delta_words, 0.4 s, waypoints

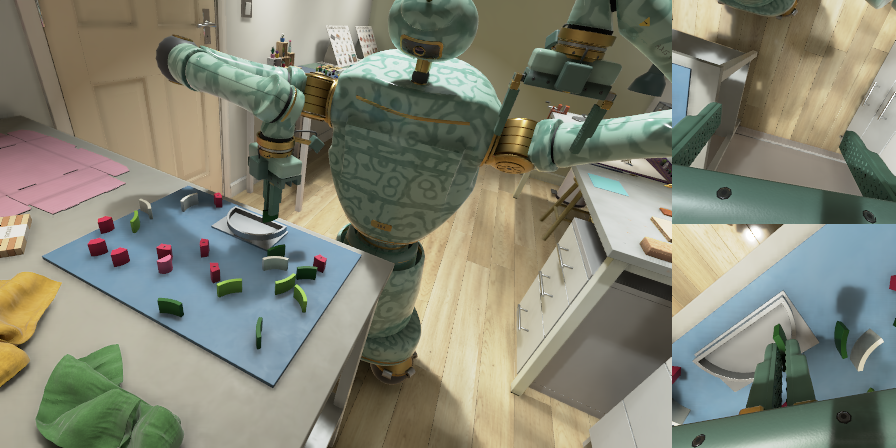R -78 374 596, -1 100 -1, 68 0 -73, 6. L 355 141 545, 0 100 0, 94 0 -34, 110. Base. Camera 1218, 8 55 83, 99 -15 0

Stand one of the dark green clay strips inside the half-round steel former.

R right 8 down 1 away 4 tipaway 1 tipright 1 close 2 L right 0 tipaway 0 B500500500
